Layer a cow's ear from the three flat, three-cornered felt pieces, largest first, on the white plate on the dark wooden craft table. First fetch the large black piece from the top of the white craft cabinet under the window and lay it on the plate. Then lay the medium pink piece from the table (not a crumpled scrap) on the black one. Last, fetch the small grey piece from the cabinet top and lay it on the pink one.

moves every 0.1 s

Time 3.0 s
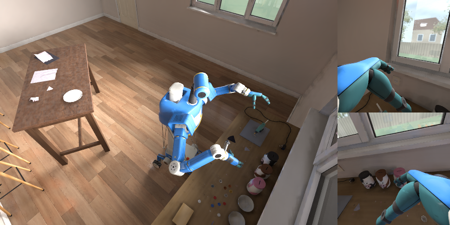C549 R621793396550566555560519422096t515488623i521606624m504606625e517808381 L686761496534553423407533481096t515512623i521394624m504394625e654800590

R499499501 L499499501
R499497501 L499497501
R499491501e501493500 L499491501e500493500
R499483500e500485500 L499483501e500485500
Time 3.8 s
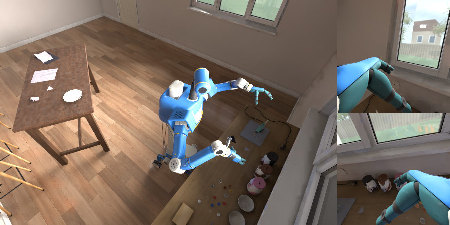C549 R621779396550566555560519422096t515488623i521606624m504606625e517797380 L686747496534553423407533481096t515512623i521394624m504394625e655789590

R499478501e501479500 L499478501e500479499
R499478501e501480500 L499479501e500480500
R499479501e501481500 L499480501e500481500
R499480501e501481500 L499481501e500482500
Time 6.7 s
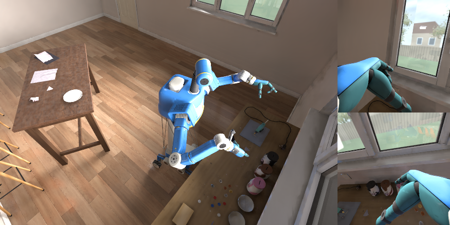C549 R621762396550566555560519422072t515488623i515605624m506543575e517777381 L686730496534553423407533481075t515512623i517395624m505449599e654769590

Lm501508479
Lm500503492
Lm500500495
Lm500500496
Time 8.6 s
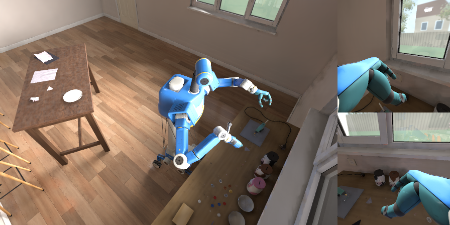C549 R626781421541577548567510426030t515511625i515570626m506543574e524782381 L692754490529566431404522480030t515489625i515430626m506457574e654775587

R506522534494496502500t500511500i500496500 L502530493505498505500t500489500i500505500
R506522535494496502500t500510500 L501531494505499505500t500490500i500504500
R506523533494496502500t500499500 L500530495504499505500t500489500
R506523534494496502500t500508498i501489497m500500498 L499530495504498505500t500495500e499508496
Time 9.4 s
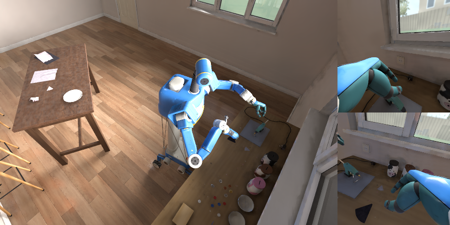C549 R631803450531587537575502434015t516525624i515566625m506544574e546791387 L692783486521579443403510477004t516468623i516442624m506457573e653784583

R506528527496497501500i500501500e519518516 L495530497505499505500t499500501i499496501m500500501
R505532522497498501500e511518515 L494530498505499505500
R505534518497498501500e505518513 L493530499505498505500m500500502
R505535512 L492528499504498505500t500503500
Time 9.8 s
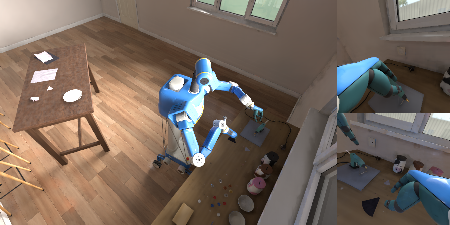C549 R634817458529590534577500436015t516526624i515568625m506543574e552799394 L689797485516585449403504475008t515469625i515437626m506456574e652788581

R504534508 L493524499504499504500
R502528505 L494519499504499503500
R502519503e501497497 L495513500503499503500
R501511502e504491494 L497507500
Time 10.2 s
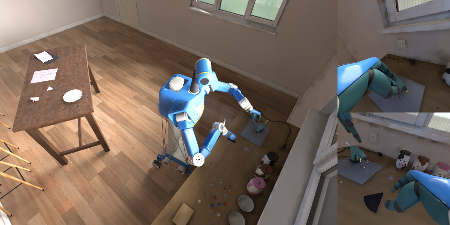C549 R636828461529590534577500436015t516526624i515568625m506543574e551802396 L687805485513587453403500474008t515470624i515437626m506456574e651791580

Re502494496
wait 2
L498498500
hold
R498498500 L498498500
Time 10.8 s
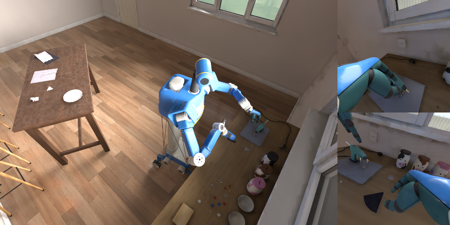C549 R636829461529590534577500436015t516526624i515568625m506543574e551801395 L687805485513588453403500474008t515470624i515437626m506456574e651792579

R498497500 L497497500
hold
hold
L499498500
hold
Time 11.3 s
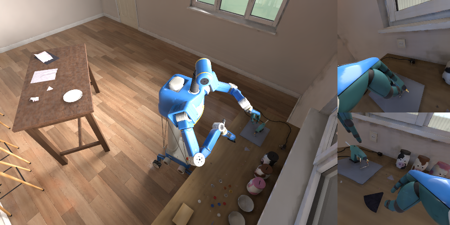C549 R635828461529590534577500436015t516526624i515568625m506543574e551801395 L687805485513587453403500474008t515470624i515437626m506456574e651792579

R502502503e506495498
R510511511501500500500e523481496
R517519517e538470497
R519523518e544466502
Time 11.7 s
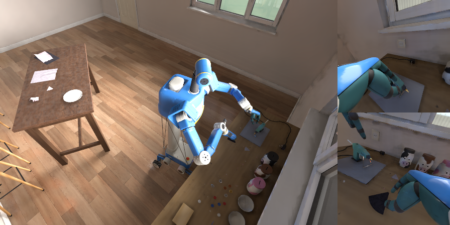C549 R641835466529589535577500436015t516526624i515568625m506543574e560794394 L687804485513588453403500474008t515470624i515437626m506456574e651792579

R516523516e541466504
R510522511e538462505
R504518505e530466505
R500508501e515481503
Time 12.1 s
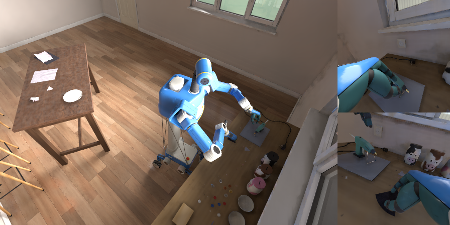C549 R645844470529589534577500436015t516526624i515568625m506543574e576779397 L687805485513587453403500474008t515470624i515437626m506456574e651792579

R498501500e504494501
hold
hold
R499499500
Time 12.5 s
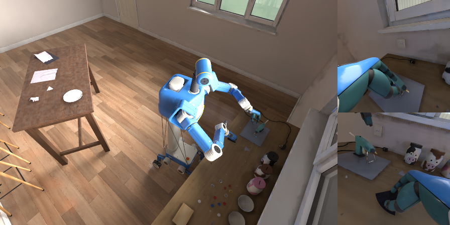C549 R645844470529589535577500436015t516526624i515568625m506543574e577777397 L687805485513587453403500474008t515470624i515437626m506456574e651792579

R499502500e505493501
R499504500e510487503
R499504500e511486504
R499504500e511485504
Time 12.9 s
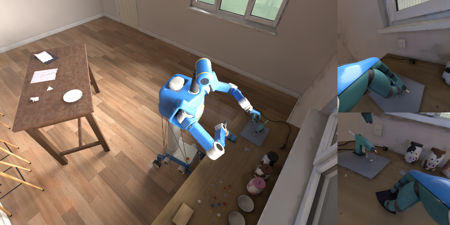C549 R645846470529589535577500436015t516526624i515568625m506543574e580773398 L687805485513587453403500474008t515470624i515437626m506456574e651792579

R499504500e511486505
R498499500e498503499
Rt499500500e494510498
R499499499
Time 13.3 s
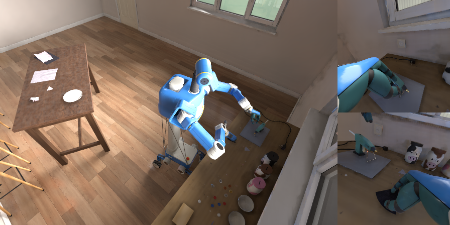C549 R645846470529589535577500436015t515526624i515567625m506543574e581772398 L687805485513587453403500474008t515470624i515437626m506456574e651792579

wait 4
R499500499
Rt500504500i500496500
R498501500500501500500t500505500
Ri500495500
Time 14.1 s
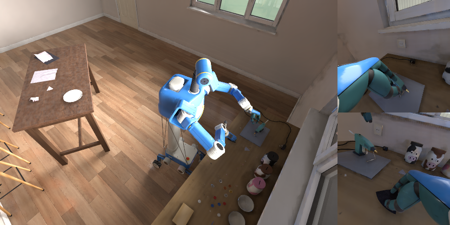C549 R645846470529589535576500436012t516528624i515565625m506543574e581773398 L687804485513587453403500474008t515470624i515437626m506456574e651792579

R499502500t499505500i500495500
Rt499504500i500495500
Rt499504500i500495500
Rt499505500i500494500
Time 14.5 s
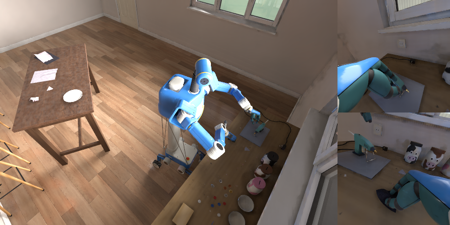C549 R645846470529589535576500435006t516531625i516560626m506543574e581773399 L687804485513587453403500474008t515470624i515437626m506456574e651792579

Rt499506500i501494500
Rt499506500i501494500
R499501500t499507499i501494499
Rt499508499i501494499
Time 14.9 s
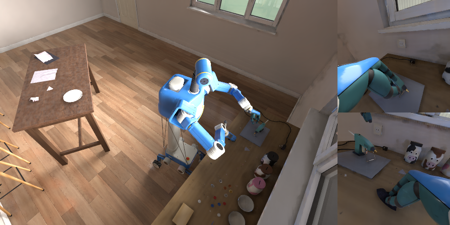C549 R645846470529589535576501435000t517535625i517554626m506543574e581773398 L687804485513587453403500474008t515470624i515437626m506456574e651792579

Ri501494499
R499502499t498507499
Rt499507498
Rt499518494i502484494m500500498
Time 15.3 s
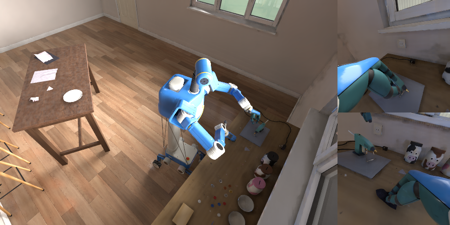C549 R645846470529589535576501435000t517538626i517553626m506543574e581773398 L687804485513587453403500474008t515470624i515437626m506456574e651792579

R500501499t501527488i505474488m500500497
Rt502531486i506471485m500500497
Rm500500497
Rm500500497
Rm500500497
Rm500500497
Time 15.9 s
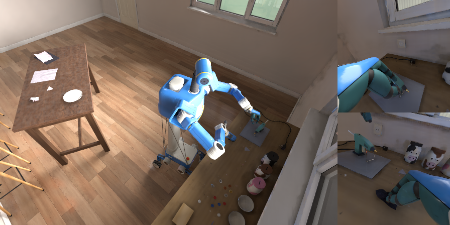C549 R645846470529589535576501435000t517538625i517551626m506543569e581773398 L687804485513587453403500474008t515470624i515437626m506456574e651792579

R499500500t501529487i505474487m500500497e506491502
R499489500t501523491i504480491m500500497e507483501
R499474500t500519493i503483493m500500497
R499463499t499513496i502489496m500500497
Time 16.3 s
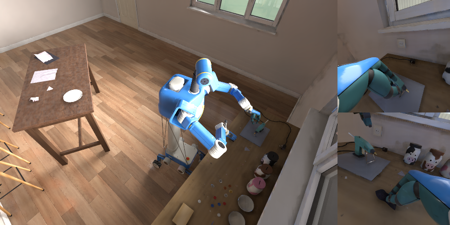C549 R645842470529589535576501435000t517538625i517552626m506544565e583767398 L687805485512587453403500474008t515470624i515437626m506456574e651792579

R498460497t499508498i501493498m500501498
R497463487500503500500i501494498m500501501
R496467475500506499500t499507498m500500503 L498499499
R495473462501510499500 L496500493500504500500
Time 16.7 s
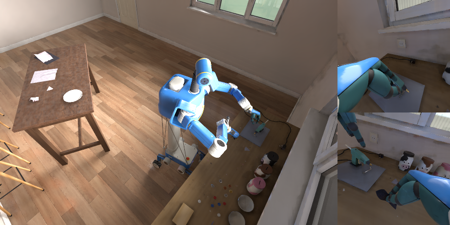C549 R644826464531589533573500432000t517538626i517553626m506544565e579756394 L687805485513587453403500474008t515470624i515437626m506456574e651792579

R494479452501512499500m500500503 L494502486500509500500
R493482448500513499500 L491503479500513500500
R493483449500513500500 L489504475500516500500
R494482449500514499500e470480487 L489505474500517500500
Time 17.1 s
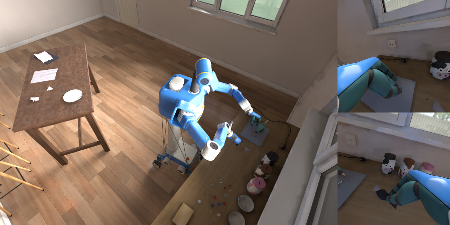C549 R643818443537589528559500419000t517538625i517553626m506544568e565749385 L684807477504588452400500492008t515470624i515437626m506456574e651792577

R494482450500514499500e470483489 L490506474499517500500
R494481449500514499500e468485490 L490510473499518500500
R494482450500513499500e471487493 L489516473500517500500
R494482450500513499500 L490526476499513500500
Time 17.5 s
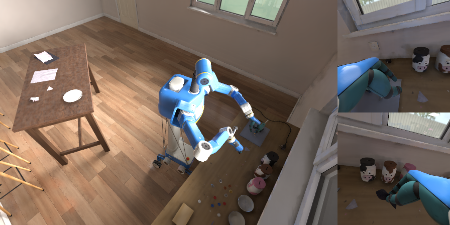C549 R641811421544588520542500409000t517538625i517553626m506544568e551742381 L679812465491588453402499518008t515470624i515437626m506456574e652794573

R494483452500513500500 L492535480499509499500
R495486461500510500500 L494536487
R497489473500507499500 L497528494
R498493486500504499500 L499516498500500500500
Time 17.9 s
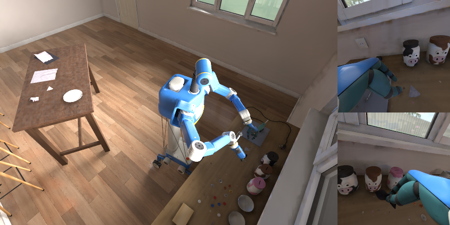C549 R640805403547587514528500404000t517538626i517553626m506544568e543739379 L677826458488587453403500526008t515470624i515437626m506456574e648800570

R499497496500502500500
hold
hold
hold
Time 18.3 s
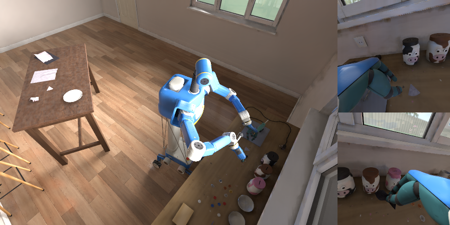C549 R640805402547587513526500403000t517538626i517553626m506544568e542738379 L677828458488587453403500526008t515470624i515437626m506456574e648801569

L499499501
L499499502e502497501
R499499502 L500499502
hold
hold
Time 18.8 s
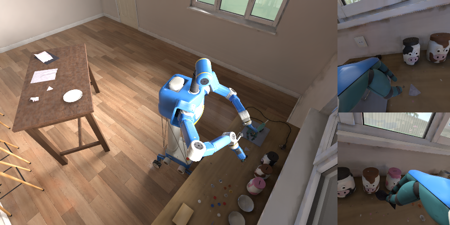C549 R640805402547587513526500403000t517538626i517553626m506544568e542738379 L677828458488587453403500526008t515470624i515437626m506456574e648800570

hold
L497508492
R499498501 L495517484499500501500
L494523478
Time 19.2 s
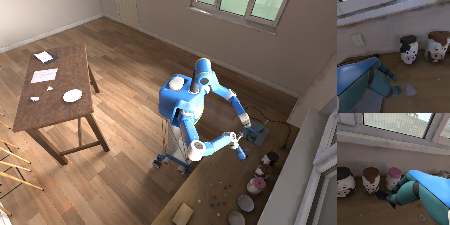C549 R640805402547587513526500403000t517538626i517553626m506544568e542738379 L676833454487587453403499526008t515470624i515437626m506456574e647802567

L494524477500500501500
L494520481
L495515488
L497512494
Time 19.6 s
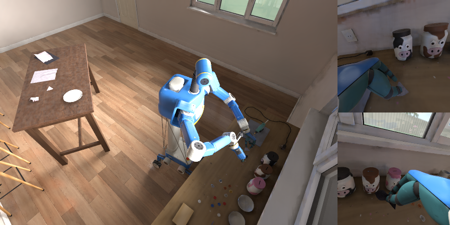C549 R640805402547587513526500403000t517538626i517553626m506544568e542738379 L675842446486587453403498526008t515470624i515437626m506456574e645807559

L498511496
L499511497
L498511498
L498506499
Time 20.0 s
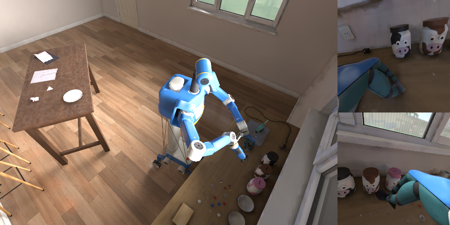C549 R640805402547587513526500403000t517538626i517553626m506544568e542738379 L674846445486587453403499526008t515470624i515437625m506456574e643809557

L499502501
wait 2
Lt500501501
hold
Lt500496501i500505500
Lt500495500
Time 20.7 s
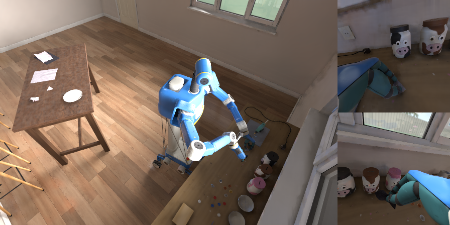C549 R640805402547587513526500403000t517538626i517553626m506544568e542738379 L674846445486587452403499526007t515469625i515437626m506457574e643809557

Lt500494500i501506500
Lt500493500i501506500
Li501506500
Lt499493499i501506499
